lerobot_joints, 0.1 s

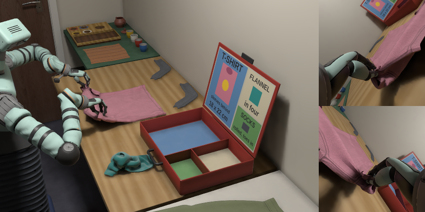R joints 54 61 -32 142 60 -103 89, 508 -159 867, 34 0 -94, 91 25 33, 0, tips 10 33 104, 18 40 104, 3 44 105. L joints 68 67 -49 141 57 -98 99, 510 143 868, 35 0 -94, -90 26 -34, 0, tips 13 -34 104, 17 -46 105, 3 -43 104. Torso joints 122. Base. Camera 138 -1792 1882, 32 80 -51, 92 -38 -2
{"right_j1.pos": 53.6, "right_j2.pos": 60.8, "right_j3.pos": -32.4, "right_j4.pos": 141.6, "right_j5.pos": 59.5, "right_j6.pos": -103.1, "right_j7.pos": 89.4, "right_grip.pos": 0, "right_thumb_x.pos": 10.4, "right_thumb_y.pos": 33.4, "right_thumb_z.pos": 104.5, "right_index_x.pos": 17.8, "right_index_y.pos": 40.2, "right_index_z.pos": 104.2, "right_middle_x.pos": 3.1, "right_middle_y.pos": 44.3, "right_middle_z.pos": 105.0, "left_j1.pos": 67.6, "left_j2.pos": 67.1, "left_j3.pos": -49.1, "left_j4.pos": 141.4, "left_j5.pos": 57.3, "left_j6.pos": -98.3, "left_j7.pos": 99.3, "left_grip.pos": 0, "left_thumb_x.pos": 13.1, "left_thumb_y.pos": -34.3, "left_thumb_z.pos": 104.4, "left_index_x.pos": 17.3, "left_index_y.pos": -46.1, "left_index_z.pos": 105.0, "left_middle_x.pos": 3.0, "left_middle_y.pos": -42.8, "left_middle_z.pos": 104.2, "t1.pos": 122.2, "forward.pos": 0.0, "left.pos": 0.0, "turn_left.pos": 0.0}

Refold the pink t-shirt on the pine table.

{"right_j1.pos": 54.4, "right_j2.pos": 61.1, "right_j3.pos": -33.1, "right_j4.pos": 141.8, "right_j5.pos": 65.1, "right_j6.pos": -105.9, "right_j7.pos": 91.5, "right_grip.pos": 0, "right_thumb_x.pos": 18.3, "right_thumb_y.pos": 71.6, "right_thumb_z.pos": 80.2, "right_index_x.pos": 14.8, "right_index_y.pos": 18.1, "right_index_z.pos": 90.1, "right_middle_x.pos": 4.5, "right_middle_y.pos": 31.4, "right_middle_z.pos": 97.9, "left_j1.pos": 68.2, "left_j2.pos": 67.7, "left_j3.pos": -49.2, "left_j4.pos": 141.3, "left_j5.pos": 62.9, "left_j6.pos": -98.6, "left_j7.pos": 99.3, "left_grip.pos": 0, "left_thumb_x.pos": 18.8, "left_thumb_y.pos": -71.8, "left_thumb_z.pos": 80.4, "left_index_x.pos": 16.2, "left_index_y.pos": -22.1, "left_index_z.pos": 91.6, "left_middle_x.pos": 4.3, "left_middle_y.pos": -32.2, "left_middle_z.pos": 97.9, "t1.pos": 122.2, "forward.pos": 0.0, "left.pos": 0.0, "turn_left.pos": 0.0}
